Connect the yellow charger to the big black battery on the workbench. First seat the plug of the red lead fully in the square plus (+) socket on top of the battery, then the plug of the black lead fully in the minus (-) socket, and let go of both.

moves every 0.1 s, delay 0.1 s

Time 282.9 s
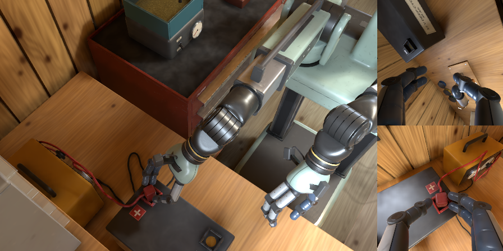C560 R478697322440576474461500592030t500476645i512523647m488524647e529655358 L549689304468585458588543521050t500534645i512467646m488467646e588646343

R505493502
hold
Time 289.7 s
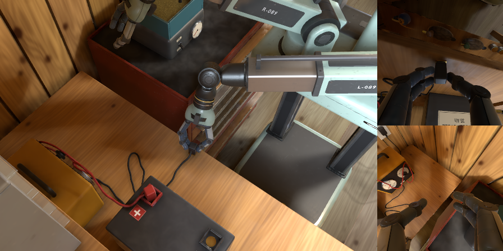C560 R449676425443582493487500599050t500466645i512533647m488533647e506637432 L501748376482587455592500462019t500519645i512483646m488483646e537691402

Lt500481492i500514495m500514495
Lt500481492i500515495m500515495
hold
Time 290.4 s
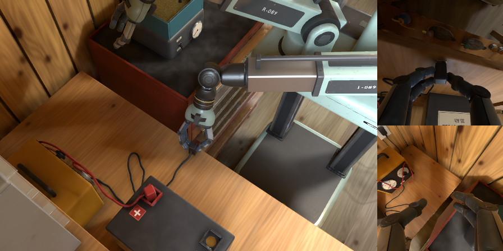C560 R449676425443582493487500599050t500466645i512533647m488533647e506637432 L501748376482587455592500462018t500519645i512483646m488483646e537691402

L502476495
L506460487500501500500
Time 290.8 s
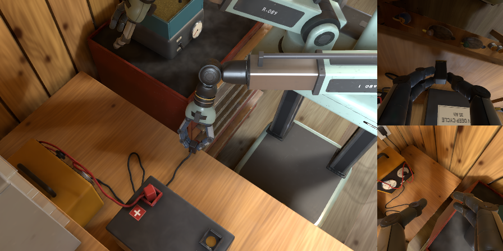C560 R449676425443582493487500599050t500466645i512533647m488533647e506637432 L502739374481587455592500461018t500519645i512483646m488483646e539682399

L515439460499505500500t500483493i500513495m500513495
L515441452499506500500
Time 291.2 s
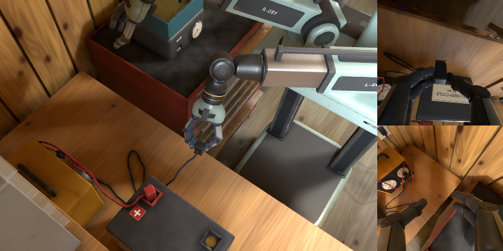C560 R449676425443582493487500599050t500466645i512533647m488533647e506637432 L507719361479587456590500456018t500519645i512483646m488483646e545666386

L512453439500506500500
L511457436499506500500
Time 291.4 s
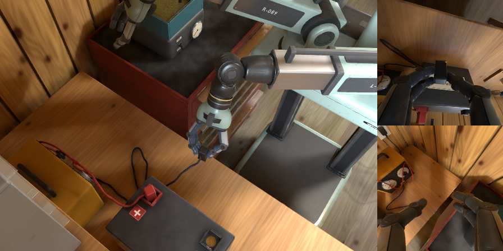C560 R449676425443582493487500599050t500466645i512533647m488533647e506637432 L509713353478587457589500454018t500519645i512483646m488483646e547662382

L509460433499506500500
L507464430499506500500
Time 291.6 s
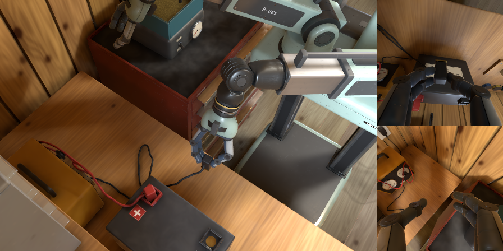C560 R449676425443582493487500599050t500466645i512533647m488533647e506637432 L511704340476587458586500450018t500519645i512483646m488483646e550654368

L505468429499506500500
L503475428499506500500
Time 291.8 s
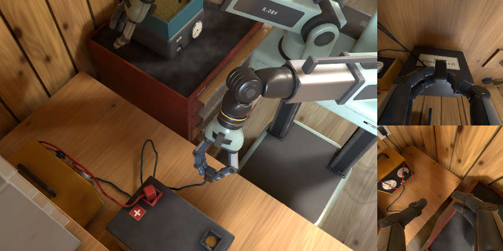C560 R449676425443582493487500599050t500466645i512533647m488533647e506637432 L512699331475587458585499447018t500519645i512483646m488483646e551651363

L501480429499505500500
L499488435
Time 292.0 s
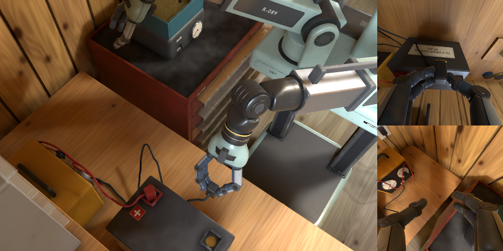C560 R449676425443582493487500599050t500466645i512533647m488533647e506637432 L512694316473587459582499443018t500519645i512483646m488483646e551646348

L498495444499502501500
L498502458
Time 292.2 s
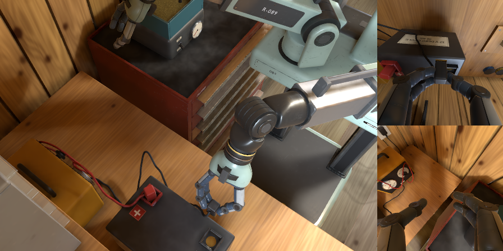C560 R449676425443582493487500599050t500466645i512533647m488533647e506637432 L512692308473587460581499442018t500519645i512483646m488483646e551645343

L498507470
L498507483
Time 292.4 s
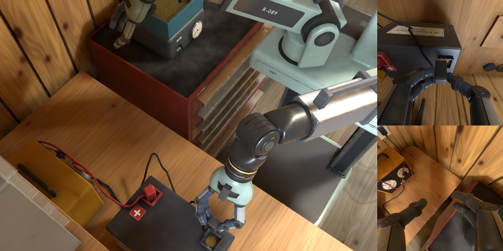C560 R449676425443582493487500599050t500466645i512533647m488533647e506637432 L512692298472587460581499441018t500519645i512483646m488483646e550646334

L499504492
L500501497
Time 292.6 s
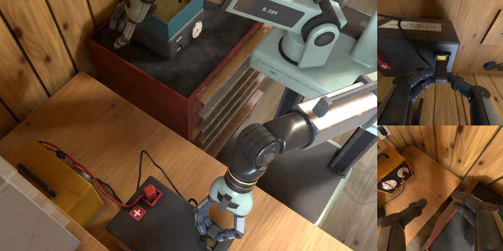C560 R449676425443582493487500599050t500466645i512533647m488533647e506637432 L511693296472587460581499441018t500519645i512483646m488483646e550646333

hold
hold
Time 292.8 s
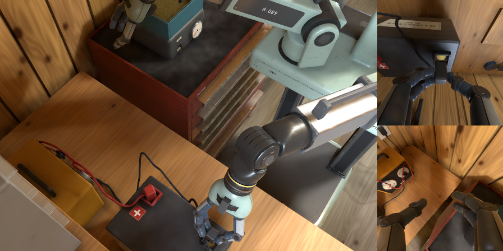C560 R449676425443582493487500599050t500466645i512533647m488533647e506637432 L511694296471587460581499441018t500519645i512483646m488483646e550647332

hold
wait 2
L500500499
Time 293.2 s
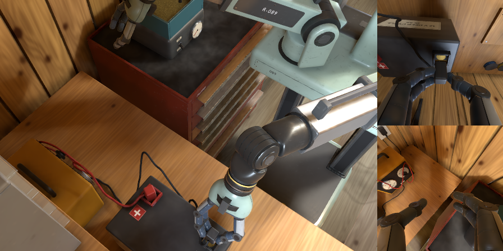C560 R449676425443582493487500599050t500466645i512533647m488533647e506637432 L511694296471587459581499441018t500519645i512483646m488483646e550647332

L500503498
L500505497
L500506497
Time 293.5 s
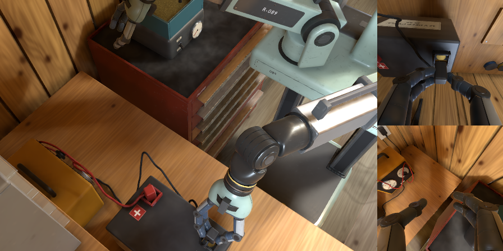C560 R449676425443582493487500599050t500466645i512533647m488533647e506637432 L511695295471587459581499441018t500519645i512483646m488483646e550648332

L500506498
L500506499500502500500
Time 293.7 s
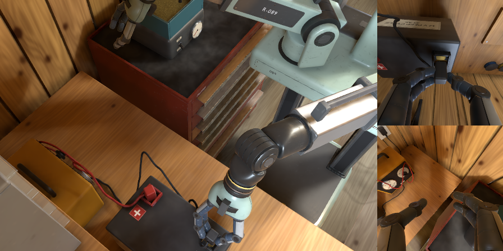C560 R449676425443582493487500599050t500466645i512533647m488533647e506637432 L511696295471587459581499441018t500519645i512483646m488483646e550648332

L501506499500505500500
L501505499500511500500
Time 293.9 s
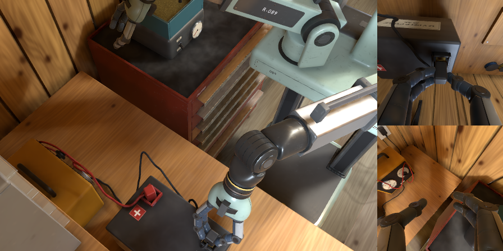C560 R449676425443582493487500599050t500466645i512533647m488533647e506637432 L511697295471587460581499441018t500519645i512483646m488483646e550649332

L502505499500516501500
L502505499500519501500
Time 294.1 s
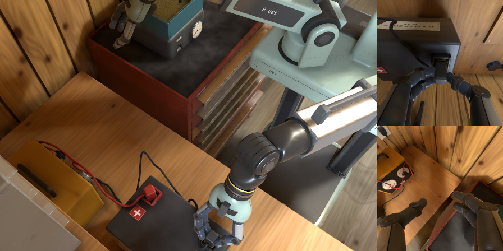C560 R449676425443582493487500599050t500466645i512533647m488533647e506637432 L511698295469587461578499437018t500519645i512483646m488483646e551650331

L502505499500520500500
L501505498500518500500
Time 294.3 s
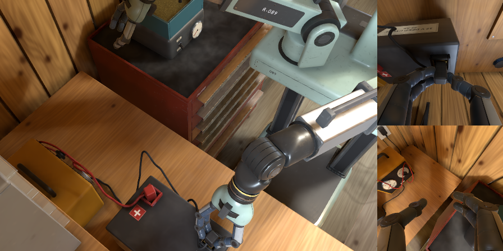C560 R449676425443582493487500599050t500466645i512533647m488533647e506637432 L511699295465587465570500429018t500519645i512483646m488483646e554651329

L500504499500515500500
L501504499500512500500
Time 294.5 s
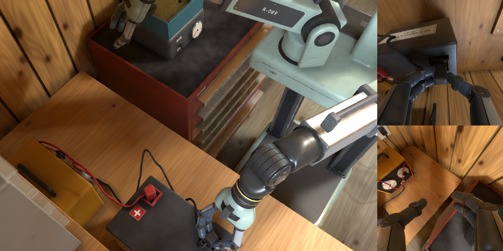C560 R449676425443582493487500599050t500466645i512533647m488533647e506637432 L511700295461587469562499421018t500519645i512483646m488483646e555652327

L501503499500511500500
L500503498500510500500
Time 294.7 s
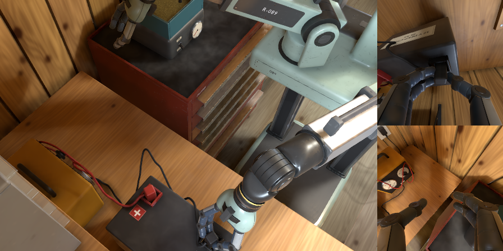C560 R449676425443582493487500599050t500466645i512533647m488533647e506637432 L511700295459587472554499416018t500519645i512483646m488483646e557652325

L500502498500510500500
L500502498500509500500
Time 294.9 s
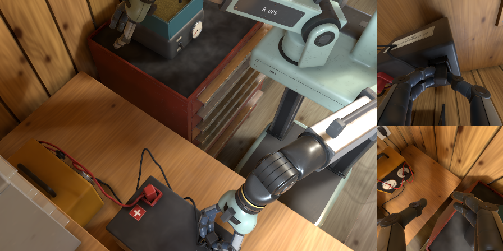C560 R449676425443582493487500599050t500466645i512533647m488533647e506637432 L511700295457587474550499414018t500518645i512483646m488483646e558652324

R500499499 L500502498500508500500
Lt500482492m500514494
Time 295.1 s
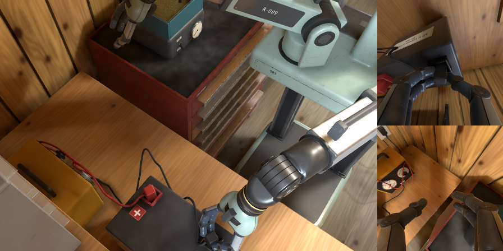C560 R449676425443582493487500599050t500466645i512533647m488533647e506637432 L512700295456587477544499410018t500518645i512483646m488483646e559652322

L500502498500503500500
hold
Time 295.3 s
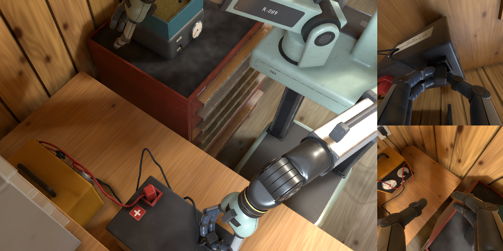C560 R449676425443582493487500599050t500466645i512533647m488533647e506637432 L512700295455587479542499409018t500518644i512482646m488483646e559653322

Lt500482492i500516494m500515494
Lt500481492i500517494m500516494
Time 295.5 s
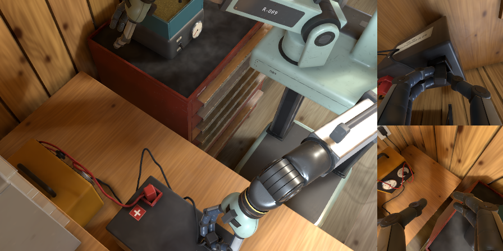C560 R449676425443582493487500599050t500466645i512533647m488533647e506637432 L512700295455587479541500409018t500518644i512482646m488483646e559653322

hold
Lt500489496i500510497m500509497
L500501499t500499500i500501500m500501500
Lt500502500i500498500m500498500
L499500499t500504500i500496500m500496500
L500499499
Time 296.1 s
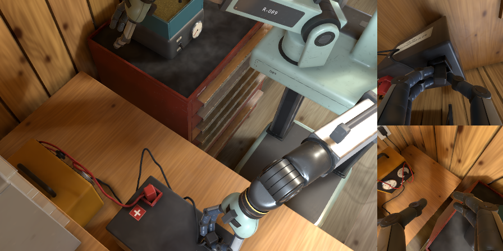C560 R449676425443582493487500599050t500466645i512533647m488533647e506637432 L512700295455587479541500409022t500520645i512480646m488481646e559652322

L501498500
L503495501
